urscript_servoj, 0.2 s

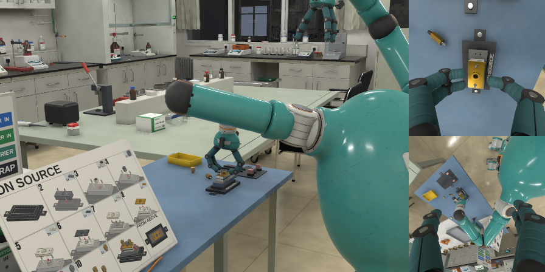R joints 163 35 -51 69 132 -115 -91, 283 64 507, -3 26 -97, -99 -14 -1, 126, tips 0 -75 146, 12 74 147, -12 74 147. L joints 126 104 -101 135 -88 75 -84, 393 322 56, 9 5 -99, -77 -64 -10, 34, tips 0 26 129, 12 -25 131, -12 -26 131. Torso joints 370. Base. Camera -1019 911 567, 91 -33 -24, -35 -94 -1
servoj([2.8377, 0.6105, -0.8891, 1.1985, 2.3014, -1.9993, -1.5842]) # right
rq_move(0) # right
set_thumb([0.000, -0.075, 0.146]) # right
set_index([0.012, 0.074, 0.147]) # right
set_middle([-0.012, 0.074, 0.147]) # right
servoj([2.1982, 1.8072, -1.7638, 2.3551, -1.5383, 1.3090, -1.4597]) # left
rq_move(186) # left
set_thumb([0.000, 0.026, 0.129]) # left
set_index([0.012, -0.025, 0.131]) # left
set_middle([-0.012, -0.026, 0.131]) # left
set_torso([0.370])
set_base([0.000, 0.000, 0.0000])

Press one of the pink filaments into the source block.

servoj([2.8362, 0.6117, -0.8892, 1.1987, 2.3010, -1.9996, -1.5857]) # right
servoj([2.2278, 1.7376, -1.7266, 2.3149, -1.4689, 1.3557, -1.3728]) # left
set_thumb([0.000, 0.025, 0.130]) # left
set_middle([-0.012, -0.025, 0.131]) # left
set_base([0.000, 0.000, -0.0001])
